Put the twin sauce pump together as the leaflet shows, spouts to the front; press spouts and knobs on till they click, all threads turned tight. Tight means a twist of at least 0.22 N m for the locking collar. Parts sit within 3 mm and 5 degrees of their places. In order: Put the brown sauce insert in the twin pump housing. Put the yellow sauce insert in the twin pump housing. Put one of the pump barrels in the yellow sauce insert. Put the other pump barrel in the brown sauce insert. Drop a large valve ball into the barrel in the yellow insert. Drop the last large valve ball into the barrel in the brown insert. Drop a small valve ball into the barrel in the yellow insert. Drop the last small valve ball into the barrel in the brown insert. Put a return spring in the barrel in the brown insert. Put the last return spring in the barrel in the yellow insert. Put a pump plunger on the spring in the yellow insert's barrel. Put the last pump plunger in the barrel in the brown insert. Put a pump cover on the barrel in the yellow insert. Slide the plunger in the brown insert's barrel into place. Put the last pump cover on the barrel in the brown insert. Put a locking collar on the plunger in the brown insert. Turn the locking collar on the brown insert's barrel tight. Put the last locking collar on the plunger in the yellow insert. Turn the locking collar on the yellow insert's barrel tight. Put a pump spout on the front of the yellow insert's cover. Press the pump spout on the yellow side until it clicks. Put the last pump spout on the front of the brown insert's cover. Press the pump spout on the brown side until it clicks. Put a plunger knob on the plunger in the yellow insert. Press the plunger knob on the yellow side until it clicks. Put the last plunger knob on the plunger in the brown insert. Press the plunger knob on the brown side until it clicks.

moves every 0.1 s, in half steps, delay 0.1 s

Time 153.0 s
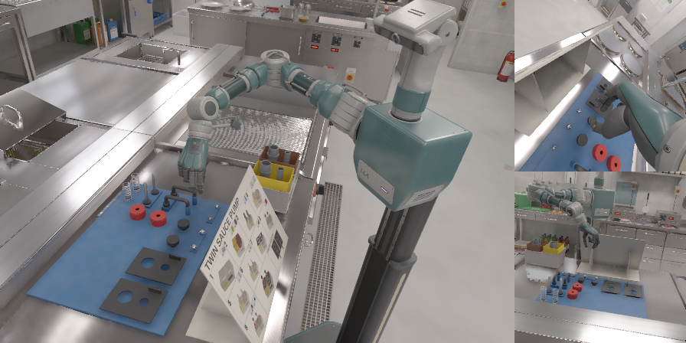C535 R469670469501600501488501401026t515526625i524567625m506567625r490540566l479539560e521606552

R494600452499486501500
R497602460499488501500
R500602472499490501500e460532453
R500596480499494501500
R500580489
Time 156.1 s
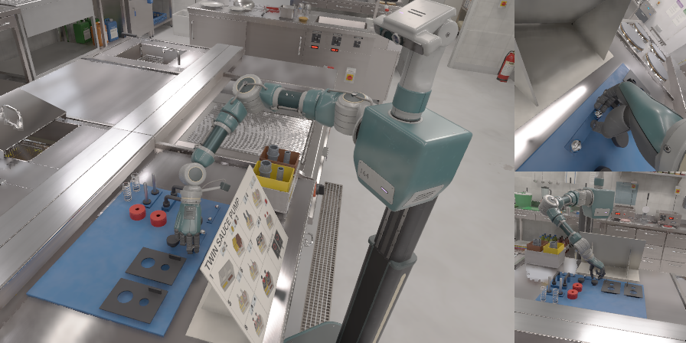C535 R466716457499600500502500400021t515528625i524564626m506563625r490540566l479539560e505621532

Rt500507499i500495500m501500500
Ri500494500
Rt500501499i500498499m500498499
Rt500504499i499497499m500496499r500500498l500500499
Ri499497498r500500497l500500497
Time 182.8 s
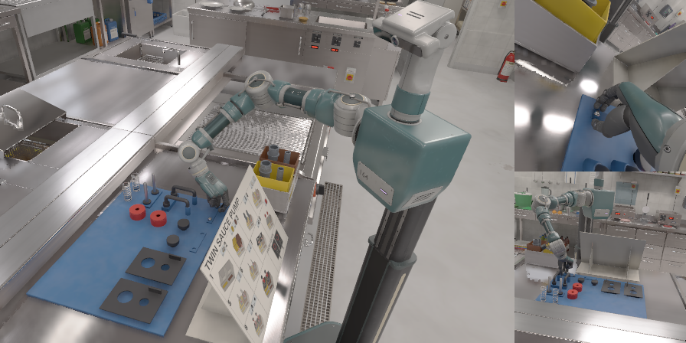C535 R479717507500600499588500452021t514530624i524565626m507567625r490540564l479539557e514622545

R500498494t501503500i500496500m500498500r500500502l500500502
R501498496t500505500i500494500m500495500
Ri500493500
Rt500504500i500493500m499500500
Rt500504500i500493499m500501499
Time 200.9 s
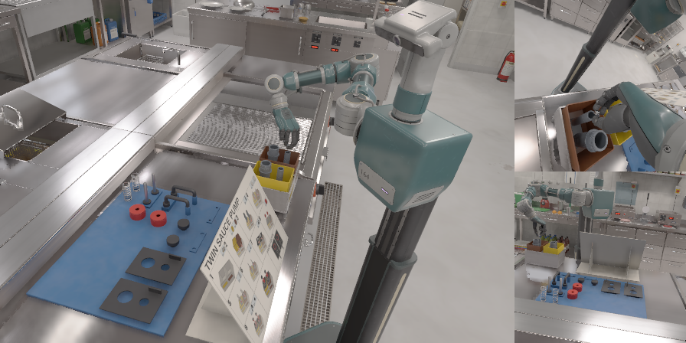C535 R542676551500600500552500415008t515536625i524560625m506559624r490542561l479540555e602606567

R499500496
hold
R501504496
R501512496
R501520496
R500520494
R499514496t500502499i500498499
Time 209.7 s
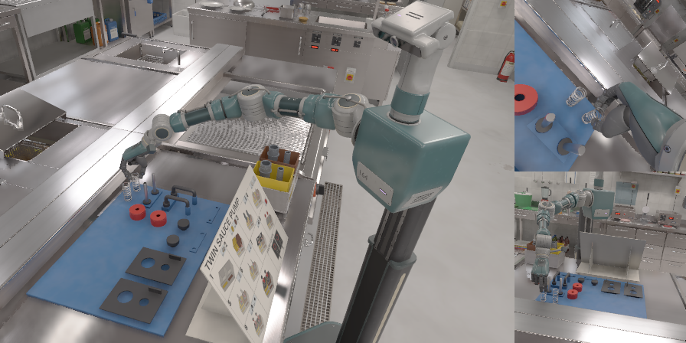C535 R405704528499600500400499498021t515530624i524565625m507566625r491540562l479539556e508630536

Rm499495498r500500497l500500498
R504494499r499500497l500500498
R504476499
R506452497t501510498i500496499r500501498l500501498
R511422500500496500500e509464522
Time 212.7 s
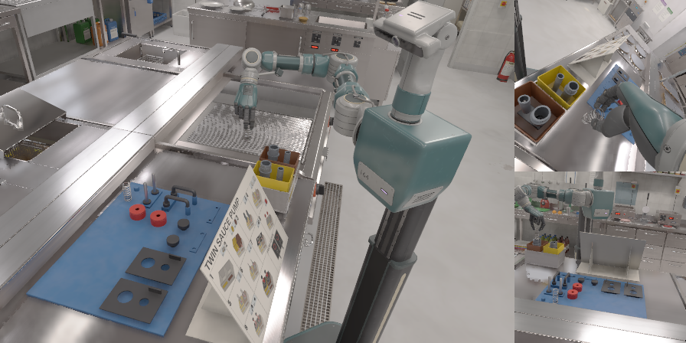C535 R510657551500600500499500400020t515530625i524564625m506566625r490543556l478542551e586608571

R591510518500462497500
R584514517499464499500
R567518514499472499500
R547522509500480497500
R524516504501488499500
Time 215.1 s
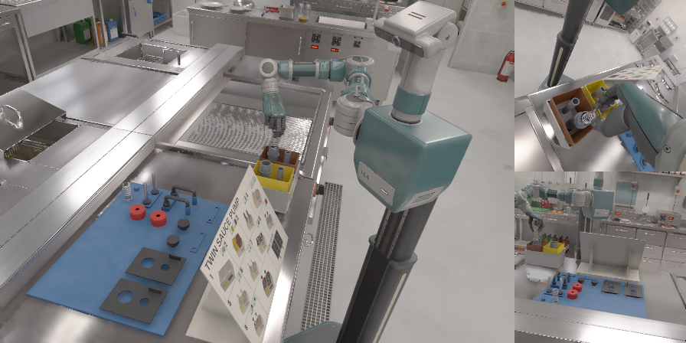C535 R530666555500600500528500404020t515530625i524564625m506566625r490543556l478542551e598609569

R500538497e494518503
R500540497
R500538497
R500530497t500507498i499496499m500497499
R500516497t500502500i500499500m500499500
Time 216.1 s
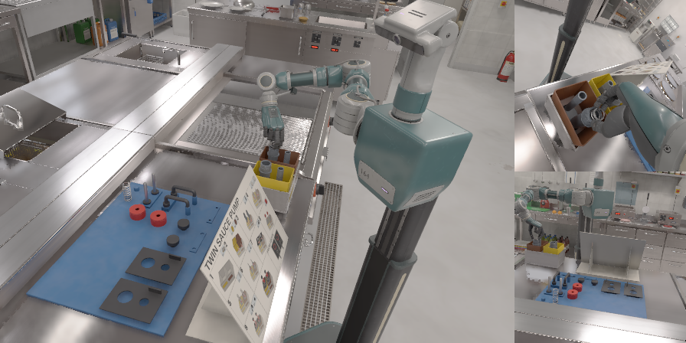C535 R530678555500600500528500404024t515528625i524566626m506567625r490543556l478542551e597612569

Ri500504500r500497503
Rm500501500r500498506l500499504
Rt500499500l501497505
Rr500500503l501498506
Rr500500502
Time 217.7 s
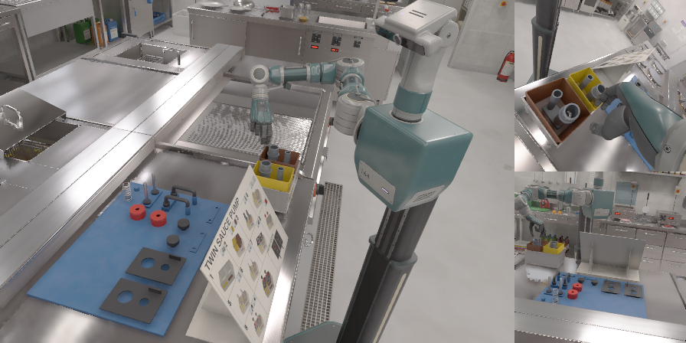C535 R516671551500600500510500400034t515522625i524571626m506571625r490540566l479539560e589612571

R402494466501540501500
R403496465501540501500e438508504
R403498465501540501500
R403500468500540503500
R403500468500540503500
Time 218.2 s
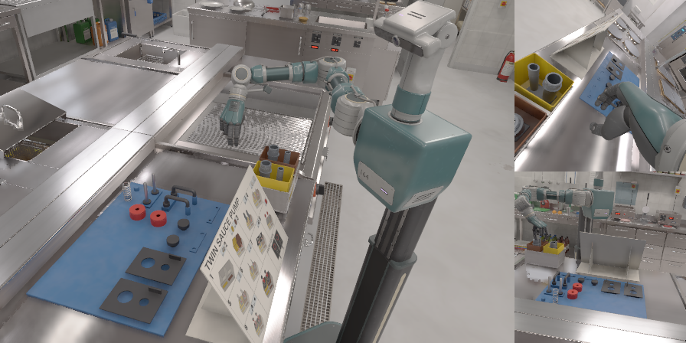C535 R491670543501600500475501403034t515522625i524571626m506571625r490540566l479539560e573612572

R405504466501540501500
R405504466501540501500
R405506466501540501500
R403508468500540503500
R403510468500540503500
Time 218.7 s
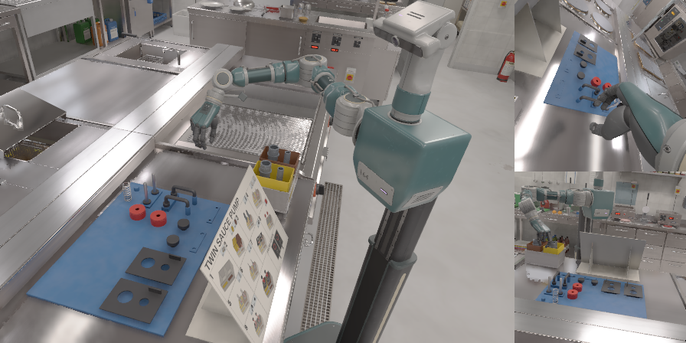C535 R466670535501600500443501418034t515522625i524571626m506571625r490540566l479539560e556612569

R405512469501540501500
R406512468501540501500
R406514468501540501500
R406516468501540501500
R406520468501540501500
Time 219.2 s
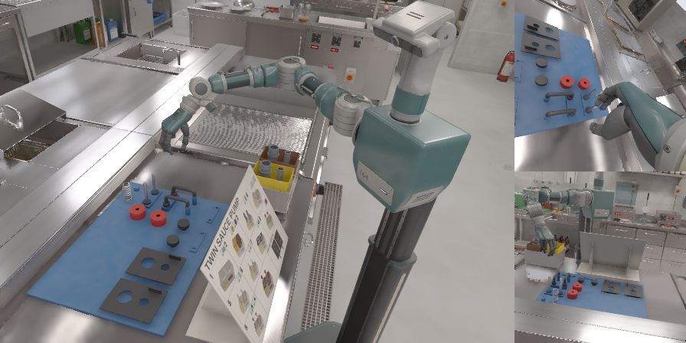C535 R441673527501600499418500442034t515522625i524571626m506571625r490540566l479539560e537613563

R406524468503540503500
R406528468503540503500e418514438
R406534470503540503500e415512426
R408540472501540501500e415516415
R418554473501536501500
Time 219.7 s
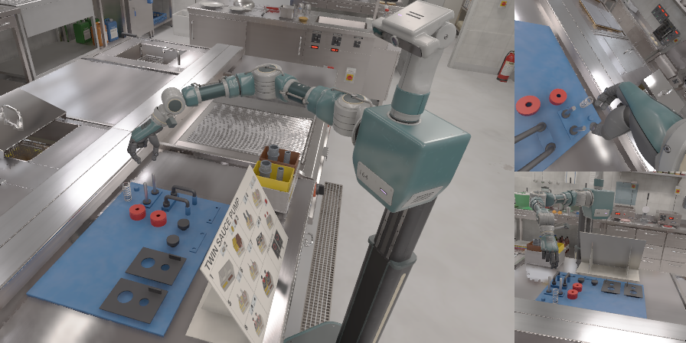C535 R416680519500600499403500474034t515522625i524571626m506571625r490540566l479539560e517616548

R432562476503532503500
R456562485504522501500
R479552493503512500500
R496532501
hold
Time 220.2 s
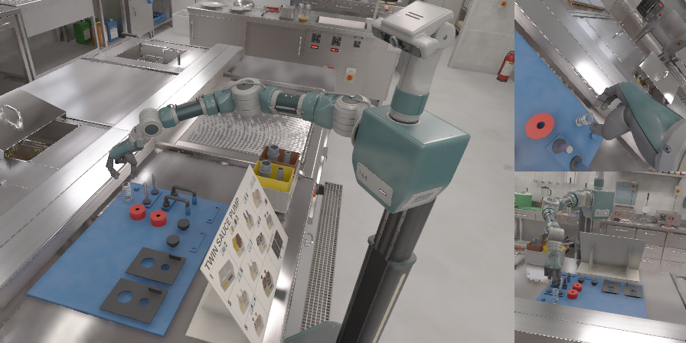C535 R400694513501600500400501497034t515522625i524571626m506571625r490540566l479539560e503623529

R506500500
hold
hold
hold
hold
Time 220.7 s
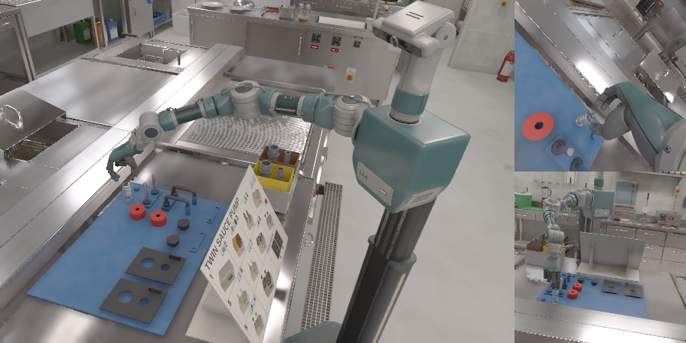C535 R399696514501600500400501497034t515522625i524571626m506571625r490540566l479539560e502625528

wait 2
R507496498
R510496498
hold
R508496500
hold
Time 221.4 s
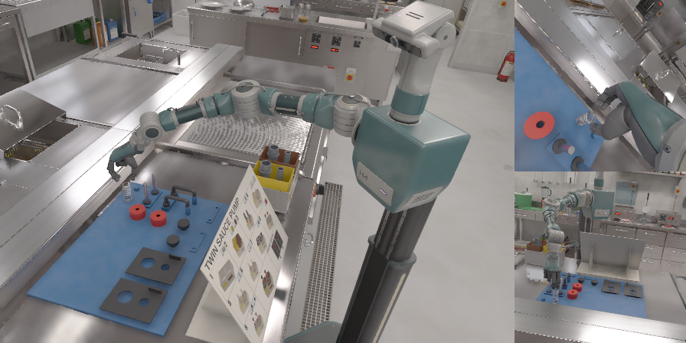C535 R400696514501600500400501497034t515522625i524571626m506571625r490540566l479539560e503624529

hold
R508516497500502503500
R510532496499502504500
R510540496
R506530497
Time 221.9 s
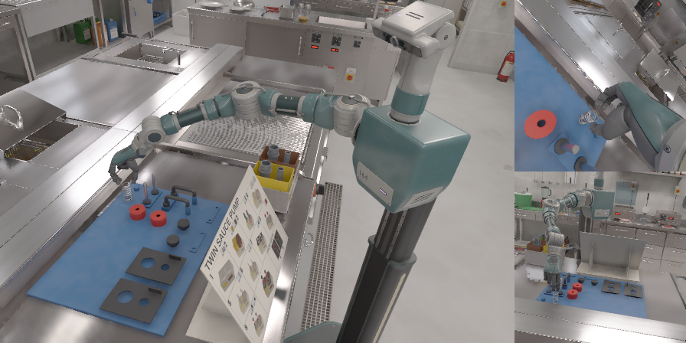C535 R401700514499600500400499498034t515522625i524571626m506571625r490540566l479539560e503625529

R506516497
hold
hold
Rt500505500i499496500m500497500
Rt500507500i499494500m500495500
Ri500494500m500495500
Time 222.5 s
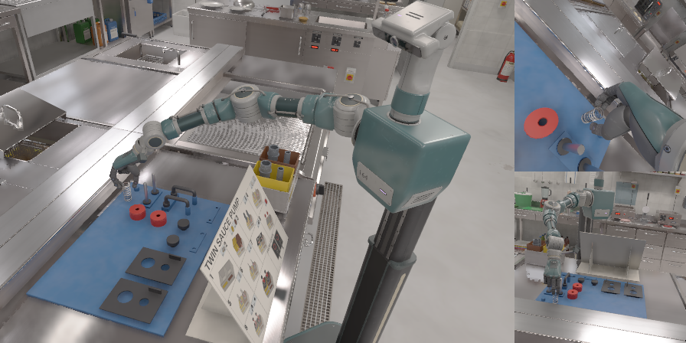C535 R401703514499600500400499498032t515523625i524570626m506570625r490540566l479539560e503628528

Rt500506500i500494500m500495500
Rt500501500i500499500m500495500
Rt501503499i500498499m500499499
Rt501508498i499496499m500498499r500500499l500500499
Rt501511497i499495499m500497498r500500497l500500497
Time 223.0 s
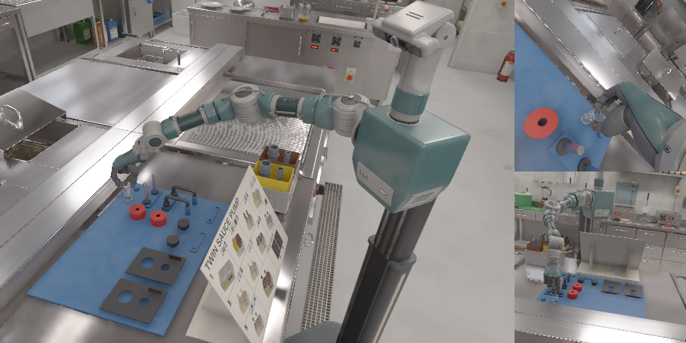C535 R401703514499600500400499498023t515527625i524565626m506565626r490540566l479539560e503628528

Rl501500497
Ri499494498m500495498r500500497
Rr500500497l501501497
hold
Rr500500497l500500498
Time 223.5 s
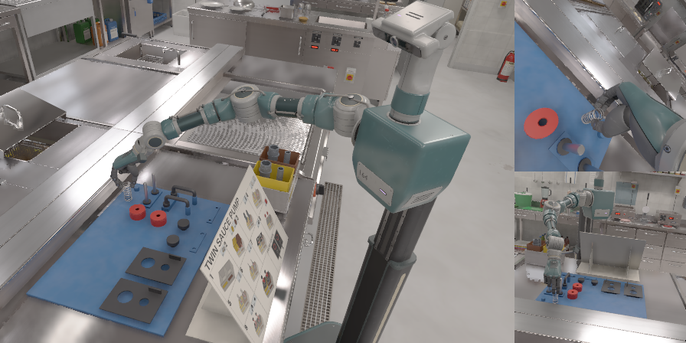C535 R401703514499600500400499498021t515529625i523564625m506565625r490540562l479539556e503628528

R504494499i500495499m500496499r500501497l500500498
R504476499
R506450497
R513420498500498500500r500501498l500501498e509458525
R521402501500494500500
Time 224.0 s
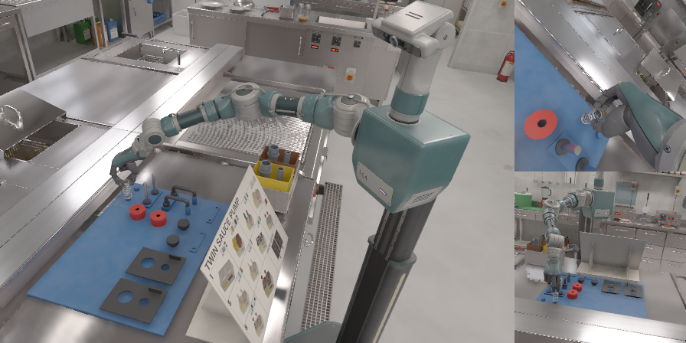C535 R401699513499600500400499498021t515529624i524564626m506565625r490541558l479540553e503626530

R541396504500486500500
R562402505500478500500r499501499l500501499
R581414509500470500500
R591426510499466499500
R601438511500464497500
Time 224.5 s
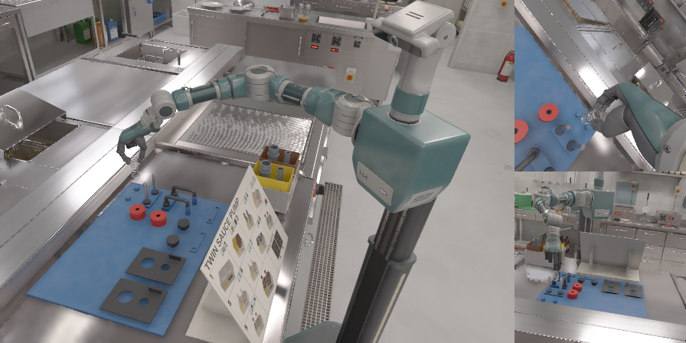C535 R412676515498600500401498484021t515529624i524564626m506565625r490542556l478541551e514615546

R605448510500462497500
R609456508499460499500
R610462510499458499500
R612468511499458499500
R611472512500458497500
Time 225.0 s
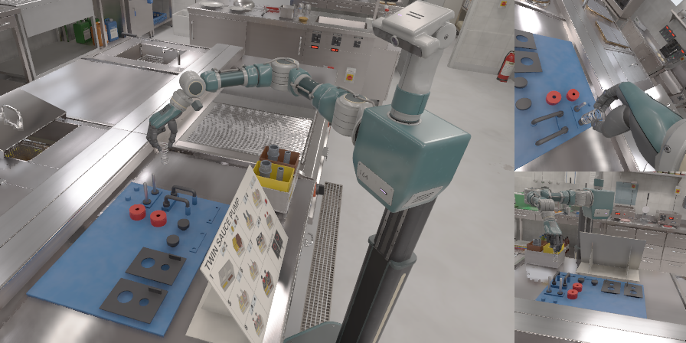C535 R438663518499600500412499452021t515529624i524564626m506565625r490542556l478542551e535613561

R611478512500458497500
R611480512500458497500
R612484511499458499500
R612486511499458499500
R612490511500458497500
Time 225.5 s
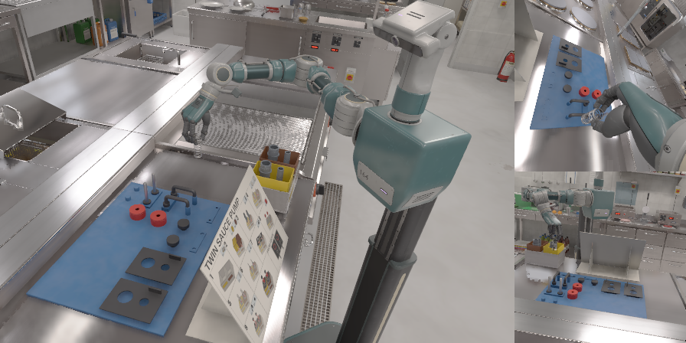C535 R465658521499600500435499424021t515529624i524564626m506565625r490542556l478542551e555612569

R609492511500458497500
R609496511500460497500
R609498511499460499500
R611500512499458499500e569548497
R609504511500458497500e568548496
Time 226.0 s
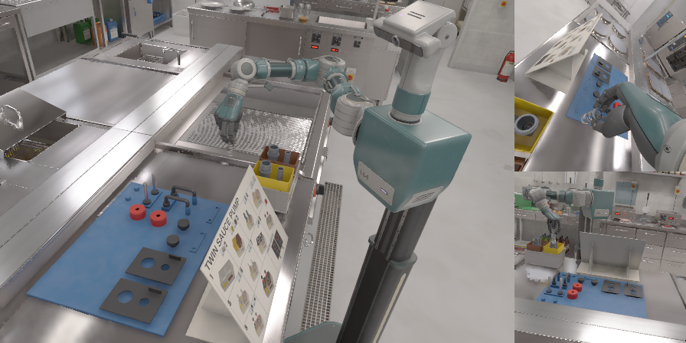C535 R493656524500600500465500406021t515529624i524564626m506565625r490542556l478542551e575612572

R603510511500460497500e568532493
R598516511500462497500e562512491
R579518507500470497500
R555524503500480497500
R528518502500488497500
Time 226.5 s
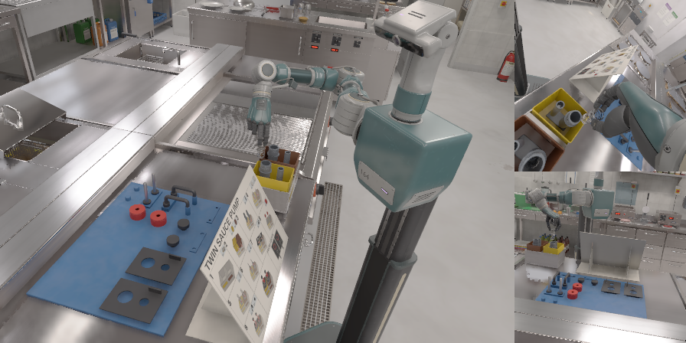C535 R518659527500600500497500400021t515529624i524564626m506565625r490542556l478542551e592620570

hold
hold
R500500497
hold
hold
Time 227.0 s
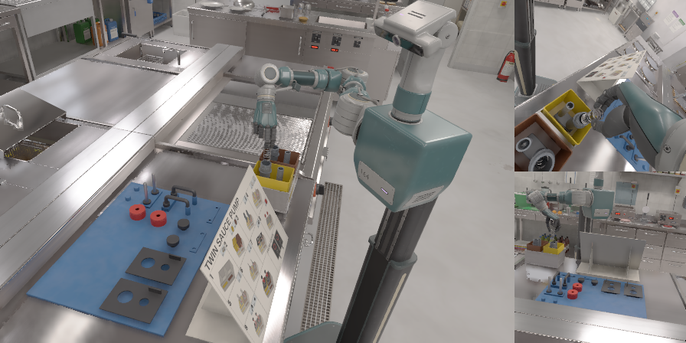C535 R522662528501600500503500400021t515529624i524564626m506565625r490542556l478542551e595620569

hold
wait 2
R499500496
R496500496
R496502496
hold
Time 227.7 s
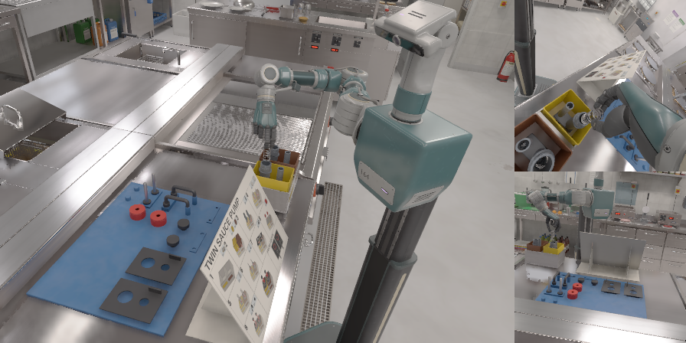C535 R521662527501600500503500400021t515529624i524564626m506565625r490542556l478542551e594620569

hold
R500498497
hold
R501500496499500501500
R501504493499500504500
R504508493499500504500
R503512494
R501516496
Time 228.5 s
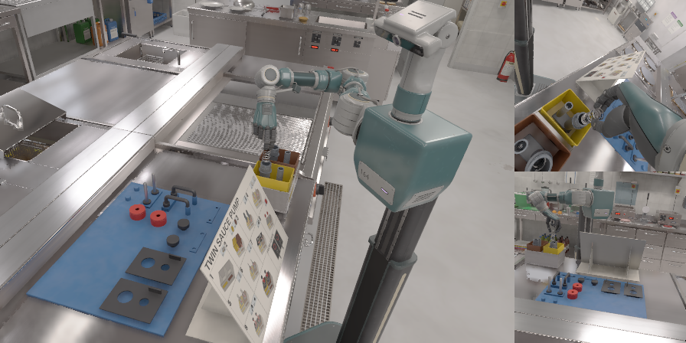C535 R522663527499600499503499400021t515529624i524564626m506565625r490542556l478542551e596621569

R500518497
R499522499
R501530499
R500536497
R501540499e499514499
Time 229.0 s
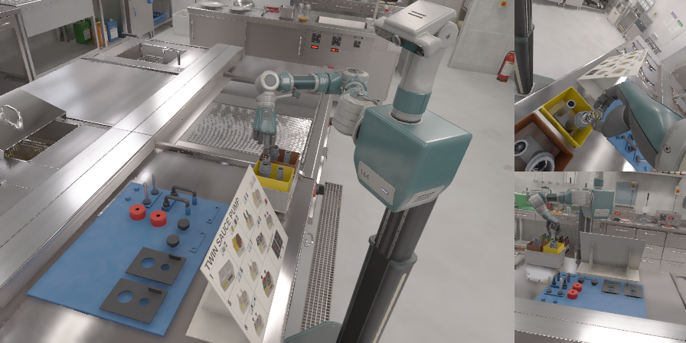C535 R522668527499600499503499400021t515529624i524564626m506565625r490542556l478542551e596621569

R500540497e500512500
R500534497e500510500
R500524497500500500500t501505499i499497499m500497499
R500510497t500501500i500499500m500499500
Rt500499500i500501500m500501500
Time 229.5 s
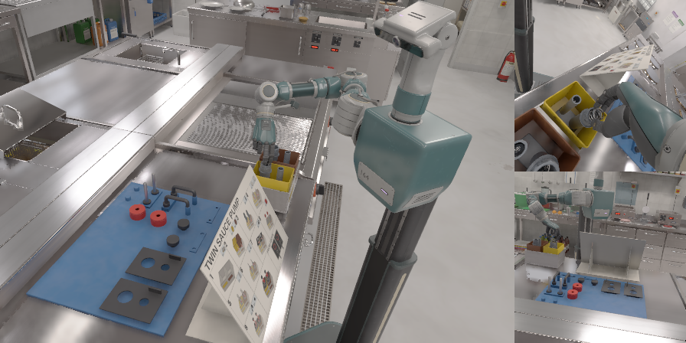C535 R522677527499600499503499400021t515529625i524564626m506565625r490542556l478542551e596623569

Rt500499500i500502500m500502500
R500500497t500498500i500503500m500503500
Rt500498500i500503500m500503500
Rt500495500i500506500m500504500r500498502l500499501
Ri500504500r500498506l501498505
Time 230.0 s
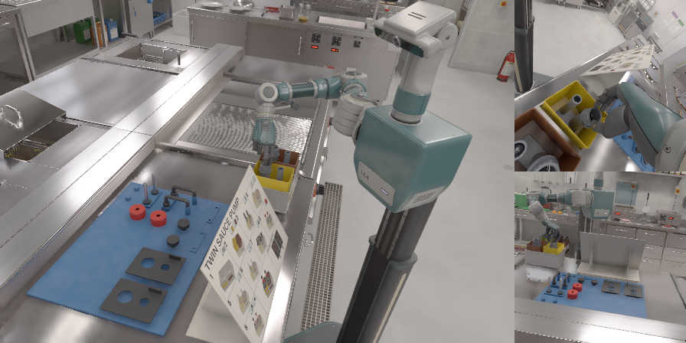C535 R522678527499600499503499400027t515526625i524567626m506568626r490542556l478542551e596623569

Rl500499504
Rl501498504
Ri499500500r500500502l500499504
Rr500500502l501499504
Rr500500502
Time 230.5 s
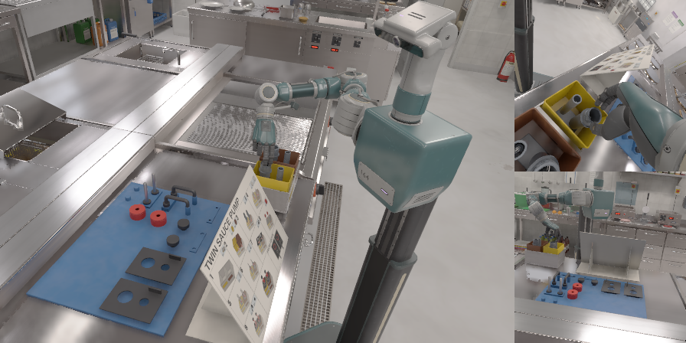C535 R522678527499600499503499400034t515522625i524571626m506571626r490540562l478539557e596623569

Rr500500502
Rr500500502
Rr500500502
hold
R500492497t500507500i500494500m500494500
R500476497
R494458503i500494500m500494500
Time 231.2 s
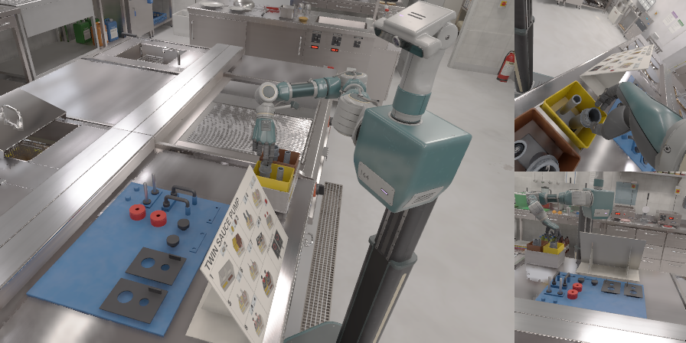C535 R522677527499600499503499400028t515525625i523568626m506568626r490540566l479539559e596623569

R483444509t501505499i500497499m500498499
R468442519t500501500i500499500m500499500
R455452529
R450466532t500499500
R457482528
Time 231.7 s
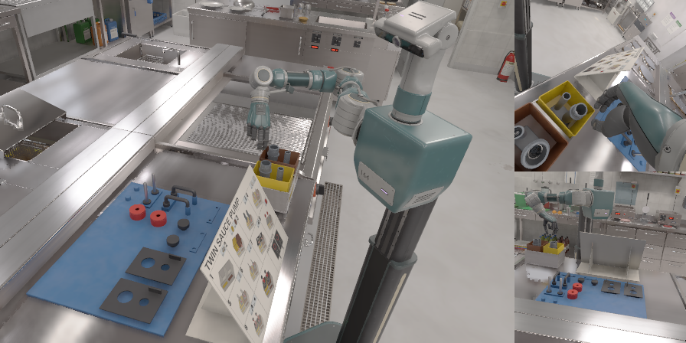C535 R515664532499600499503499400020t515529625i523564626m506565626r490540566l479539559e591620570

R471492519
R486498509
hold
hold
hold
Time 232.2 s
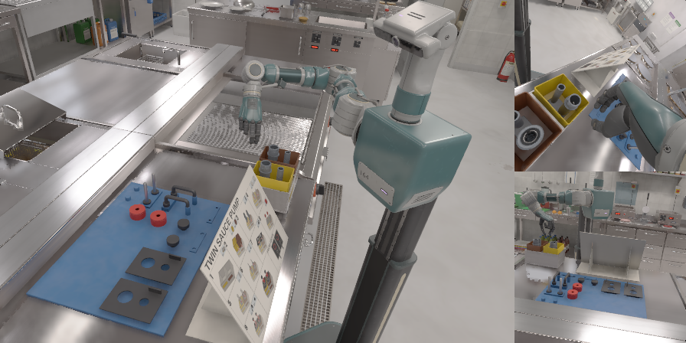C535 R509663536499600499503499400020t515529624i523564626m506565626r490540566l479539559e585619571

hold
B500501499
B503504492
B507511477
B513520458
B518527443
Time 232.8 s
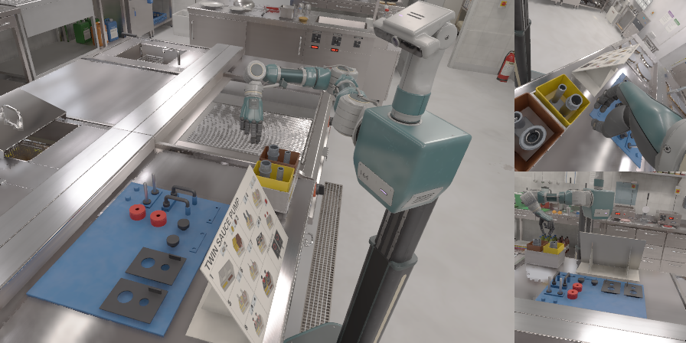C535 R512663537499600499499499400020t515529624i523564626m506565626r490540566l479539559e591619567

B522532433
R499498496 B524533429
B523532431
B520528439
B515523452
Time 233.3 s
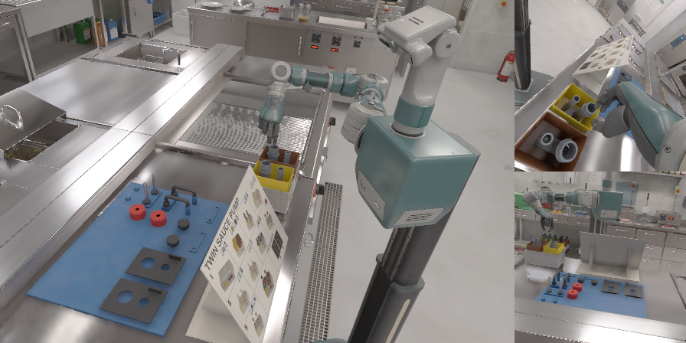C535 R530662537499600499475499403020t515529624i523564626m506565626r490540566l479539559e613619549

B510515468
B504506486
hold
hold
hold
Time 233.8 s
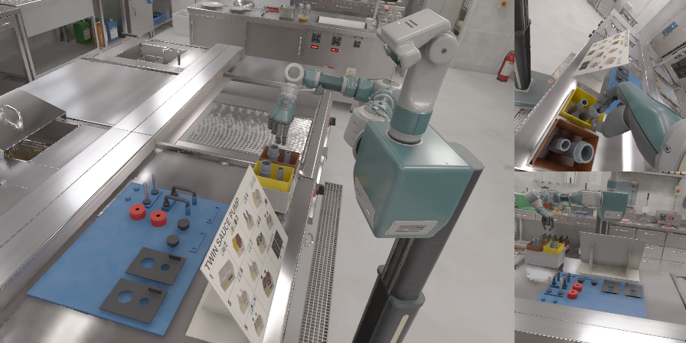C535 R535663537499600499468499405020t515529624i523564626m506565626r490540566l479539559e618619544

hold
hold
hold
hold
hold
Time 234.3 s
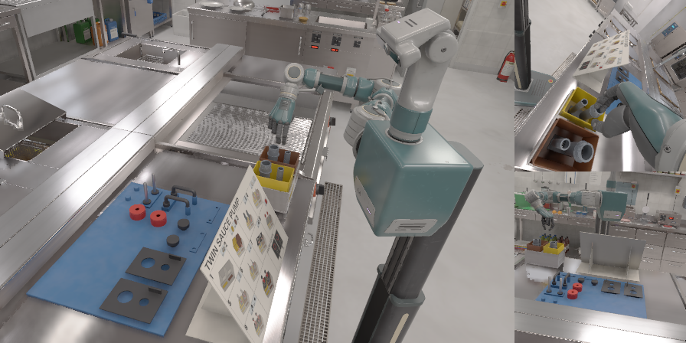C535 R535663537499600499468499405020t515529624i523564626m506565626r490540566l479539559e618619544

R480496495500506500500
R456492491500514500500
R425492486500522500500
R405496483500528500500
R392500482500532500500
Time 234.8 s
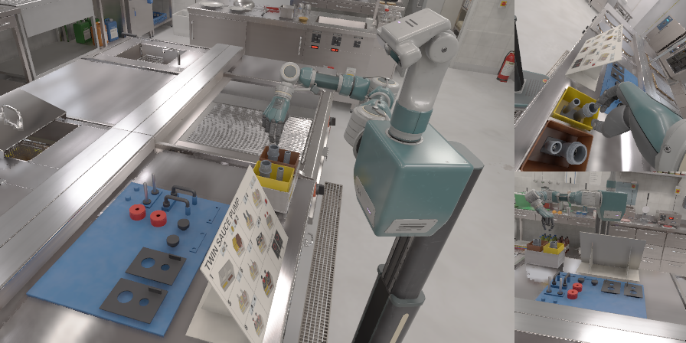C535 R527662536499600499460499408020t515529624i523564626m506565626r490540566l479539559e613618546

R389502482501534501500
R389502482501536501500e423492520
R391504481501536501500e421496515
R391506481500536500500
R389508482501534501500
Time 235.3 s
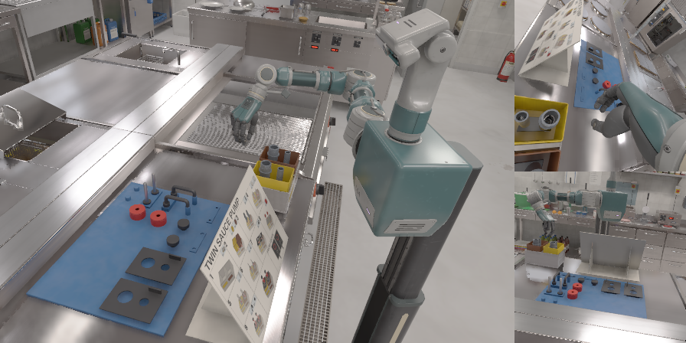C535 R500662532499600499435499424020t515529624i523564626m506565626r490540566l479539559e594616552

R389512482501534501500
R391512481501536501500
R391514481501536501500
R392516482501534501500
R394520483501534501500
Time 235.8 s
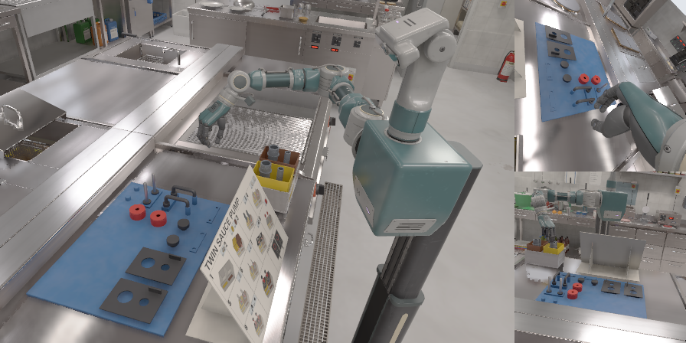C535 R468666528500600500414500450020t515529624i523564626m506565626r490540566l479539559e566613552

R394522483501534501500
R395526482501534501500
R396532483501534501500e403500465
R401540485501534501500e405502458
R404546485501532501500e404508449
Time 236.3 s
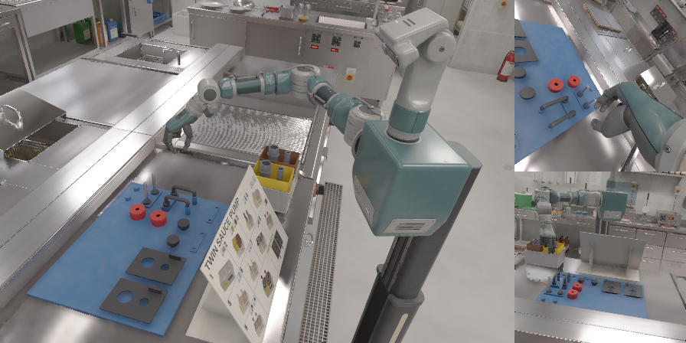C535 R444672524501600500403501474020t515529624i523564626m506565626r490540566l479539559e546613546

R416558486501528501500e414518448
R433566488501524501500
R459564494501516501500
R482552496501508501500
R497530500
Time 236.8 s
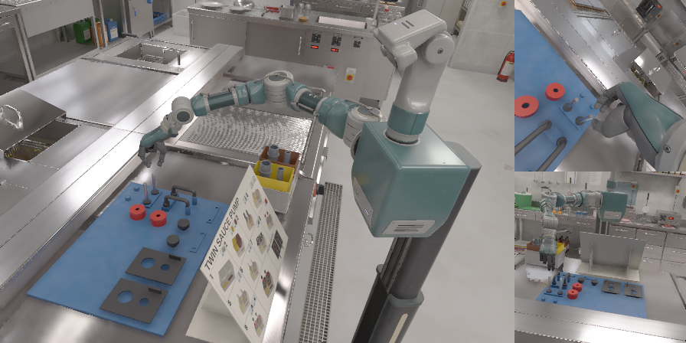C535 R424686521501600499400501496020t515529624i523564626m506565626r490540566l479539559e527617534

R501512499
hold
hold
hold
hold
R504498499
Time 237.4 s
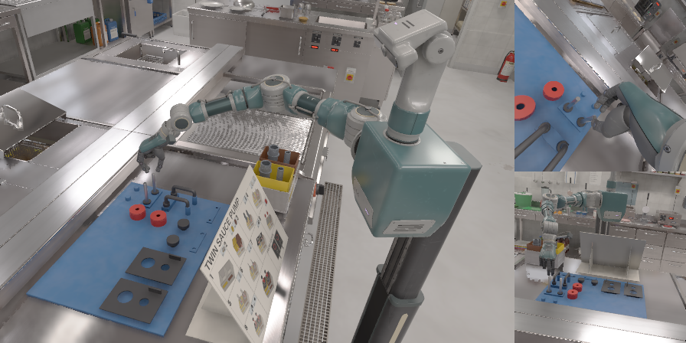C535 R423691522500600500400500497020t515529624i523564626m506565626r490540566l479539559e525619533

R507496498
hold
R507496498
hold
hold
R501512501499502501500
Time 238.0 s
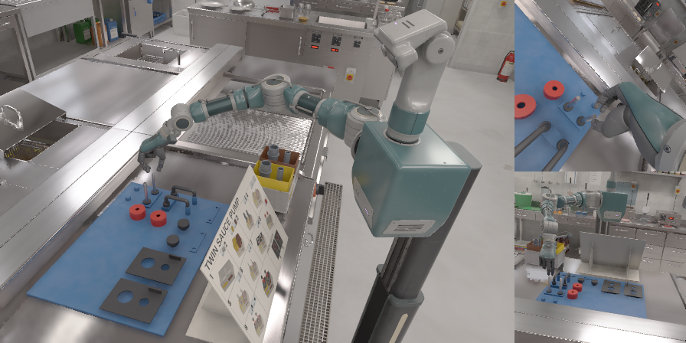C535 R423690522500600500400500497020t515529624i523564626m506565626r490540566l479539559e526619533

R503526506
R504534504
R503532500
R503526497
R504520496
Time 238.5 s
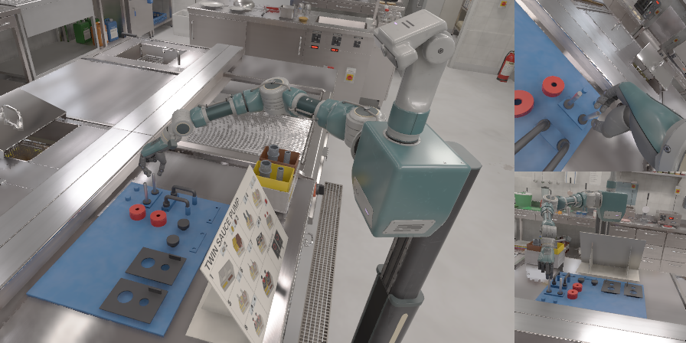C535 R423697523500600499400500498020t515529624i523564626m506565626r490540566l479539559e525622532

R504510496
hold
hold
Rt500503500i500496500m500497500
Rt500505500i500494500m500494500
Ri500493500
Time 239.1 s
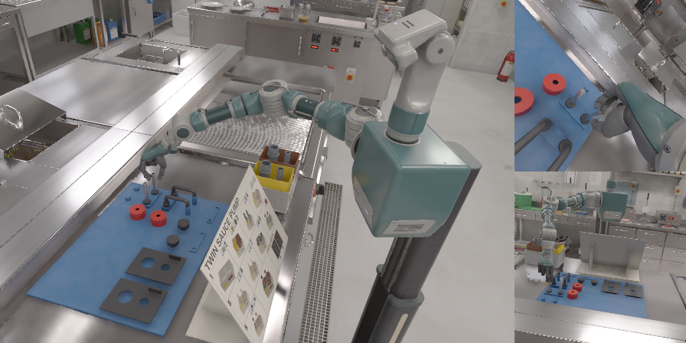C535 R423700523500600499400500498019t515530624i523564626m506564626r490540566l479539559e525623532

Rt500504500i500493499m500494499
Rt500504500i500493499m500494499
Rt500504500i500494500m500495500
Rt500501500m500499500
Rt500505498i499499499m500499499r500500499
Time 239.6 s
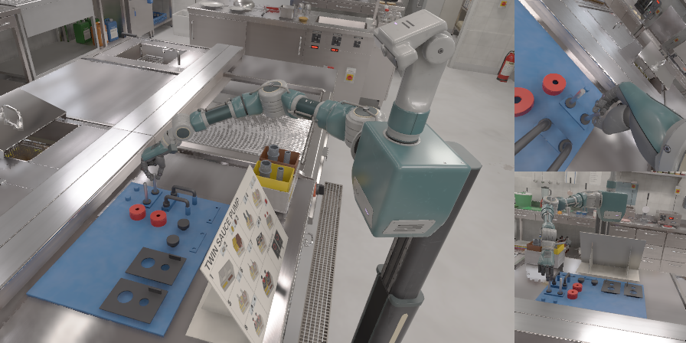C535 R423700523500600499400500498005t515535625i524554626m506556626r490540566l479539559e525623532

Rt501508497i499499498m500497498r500500497l500500498
Rt501507498i499500499l501500497
Rt501504499i500499499m500497499r500500497
Rr500500497l501501498
Rt500504499l500501498
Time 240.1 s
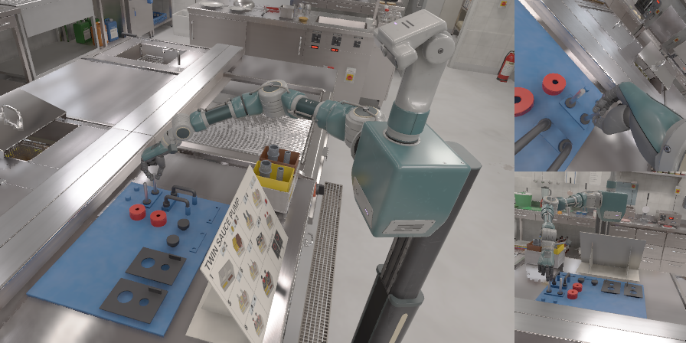C535 R423700523500600499400500498005t516536624i523554625m506557625r490540563l479539557e525623532

R503494497r500501498
R503476497l500501499
R504452499r500501499l500501499e503476506
R510422498501498501500m500497498r500501499
R523404497500494500500r500501499
